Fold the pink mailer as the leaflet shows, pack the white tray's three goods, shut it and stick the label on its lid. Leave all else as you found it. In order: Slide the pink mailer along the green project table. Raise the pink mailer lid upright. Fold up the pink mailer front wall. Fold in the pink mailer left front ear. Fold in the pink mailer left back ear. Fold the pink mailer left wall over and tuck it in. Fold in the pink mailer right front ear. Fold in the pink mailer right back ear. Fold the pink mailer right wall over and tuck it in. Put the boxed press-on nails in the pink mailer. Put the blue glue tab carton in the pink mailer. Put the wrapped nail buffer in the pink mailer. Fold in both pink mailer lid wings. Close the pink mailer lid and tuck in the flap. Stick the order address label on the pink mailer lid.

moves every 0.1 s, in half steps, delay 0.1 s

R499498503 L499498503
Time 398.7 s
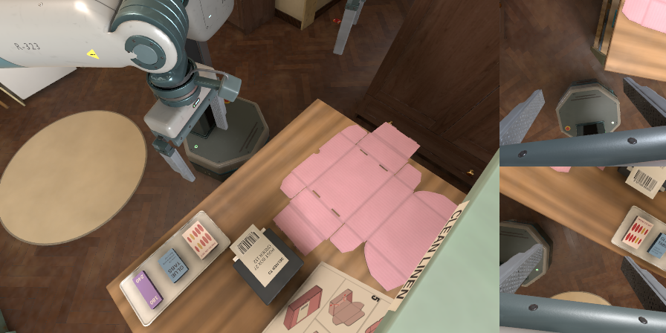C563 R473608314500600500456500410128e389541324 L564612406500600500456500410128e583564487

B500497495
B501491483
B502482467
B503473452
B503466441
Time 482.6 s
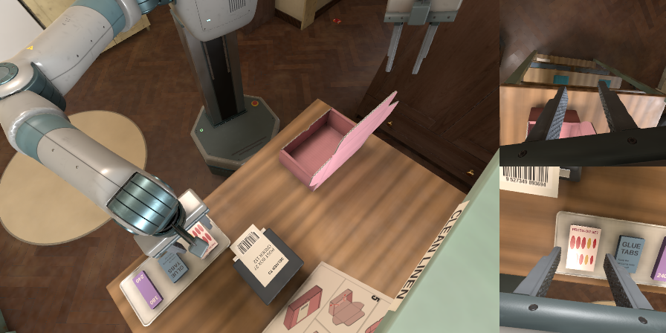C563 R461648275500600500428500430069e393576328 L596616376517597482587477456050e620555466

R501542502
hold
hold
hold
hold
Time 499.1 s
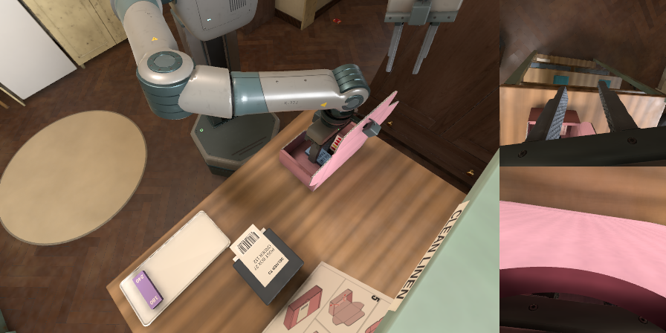C563 R545657337500600500425500434052e461579334 L597616376517597482587477456050e620555466

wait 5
R496496499
hold
R496498499
hold
hold
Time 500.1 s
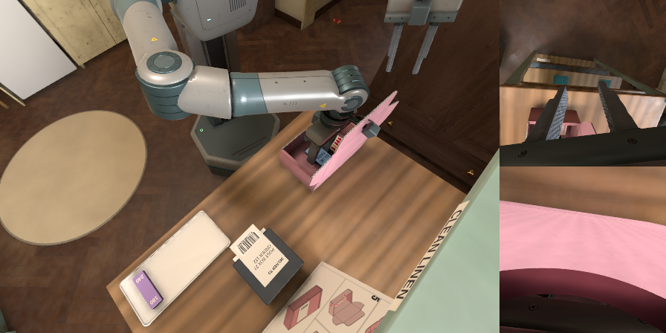C563 R545657336499600500425500434052e460579334 L597616376517597482587477456050e620555466

R498458501
R497416499500500500496
R494378496e493432505
R479370488
R443396459
R401434425500498500500
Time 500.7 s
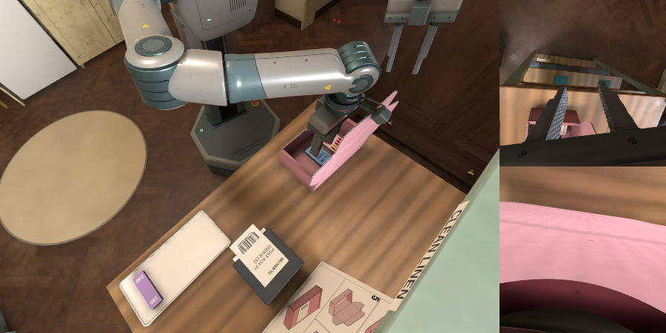C563 R544642335500600500425500434048e459570334 L597616376517597482587477456050e620555466

R368470398e378492462
R351488385e368502464
R346496383500498500500e367506471
R346498383500498500497e371512478
R346498383e380508485
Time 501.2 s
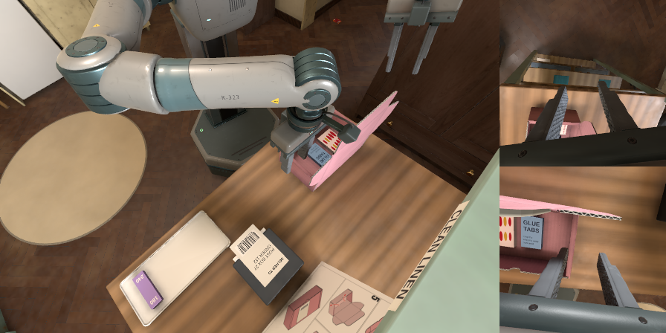C563 R520634316500600500425500434048e435566327 L596616376517597483587477456050e620555465

R345498381501498502500
R345498381
R347498380500496500500
R347498380e417512504
R345498381498498501497e426506507
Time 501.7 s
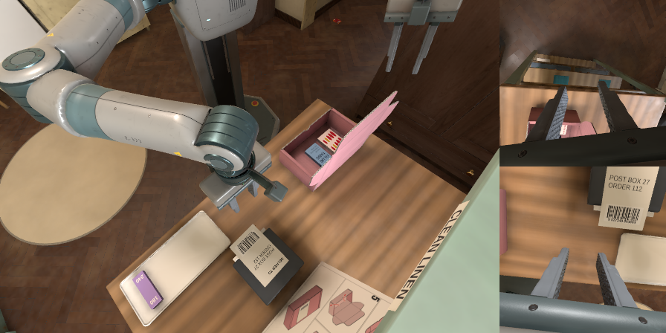C563 R489633292500600501427501432045e411569326 L596616376517597482587477456050e620555466

R346498383498498501500 L499498503
R348496382
R348498382498498501500
R349500384499498503500e496510499
R352506387e513508500
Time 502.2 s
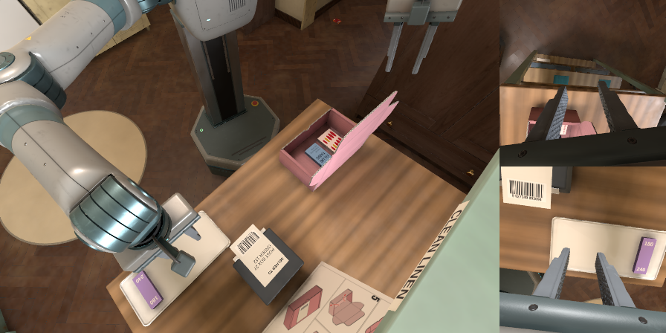C563 R458633267501600501428501431042e397571327 L596616376517597482587477456050e620555466

R363514394499498503500
R396538422
R437562454
R472556480
R492534494496500501500
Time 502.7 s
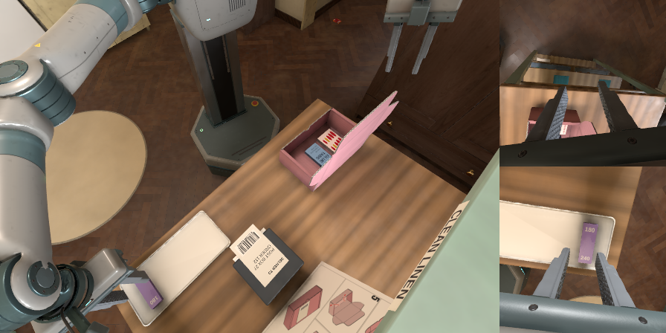C563 R432639247500600502429501430042e401574326 L596616376517597483587477456050e620555466

hold
hold
hold
R499498503
R501510502
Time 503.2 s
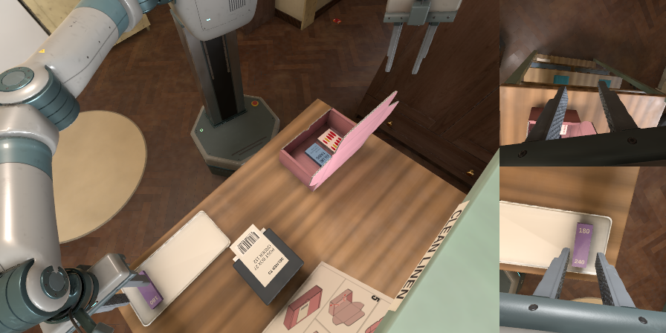C563 R431643246500600500429500430042e400577326 L596616376517597483587477456050e620555466

R501530504
R503550503
R503558503
R503556503
R503544503
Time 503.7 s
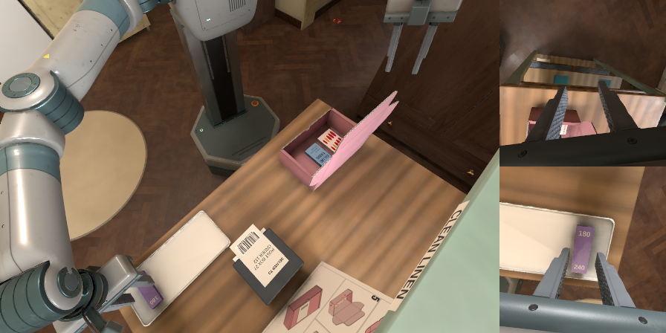C563 R432650246500600500429500430042e400580326 L596616376517597483587477456050e620555466

R501532504
hold
hold
hold
R499498504500500500497
